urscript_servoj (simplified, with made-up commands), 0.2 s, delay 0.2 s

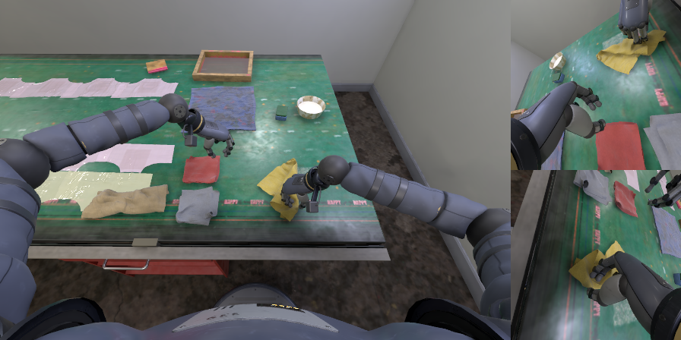R joints 43 45 -71 109 56 -62 -2, 423 -133 873, -11 -22 -97, 45 86 -24, 20, tips 15 30 125, 24 64 125, 6 65 125, -10 40 67, -21 40 60. L joints 72 38 -87 83 92 -51 -29, 574 123 952, -3 8 -100, -37 92 8, 26, tips 15 -26 124, 24 -67 125, 6 -68 125, -10 -40 66, -21 -39 59. Torso joints 799. Base. Head 0 55. Camera 122 0 1500, 57 0 -82, 0 -100 0
right: servoj([0.7500, 0.7915, -1.2370, 1.9095, 0.9700, -1.0872, -0.0422])
right: rq_move(203)
right: set_thumb([0.015, 0.030, 0.125])
right: set_index([0.024, 0.064, 0.125])
right: set_middle([0.006, 0.065, 0.125])
right: set_ring([-0.010, 0.040, 0.067])
right: set_little([-0.021, 0.040, 0.060])
left: servoj([1.2504, 0.6661, -1.5219, 1.4485, 1.6015, -0.8837, -0.5059])
left: rq_move(186)
left: set_thumb([0.015, -0.026, 0.124])
left: set_index([0.024, -0.067, 0.125])
left: set_middle([0.006, -0.068, 0.125])
left: set_ring([-0.010, -0.040, 0.066])
left: set_little([-0.021, -0.039, 0.059])
set_torso([0.799])
set_base([0.000, 0.000, 0.0000])
set_head([0.0007, 0.9602])

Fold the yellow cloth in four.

right: servoj([0.7402, 0.8210, -1.2336, 1.9172, 0.9815, -1.0727, -0.0602])
right: rq_move(202)
right: set_index([0.024, 0.064, 0.126])
right: set_ring([-0.010, 0.041, 0.066])
left: rq_move(185)
left: set_index([0.024, -0.068, 0.125])
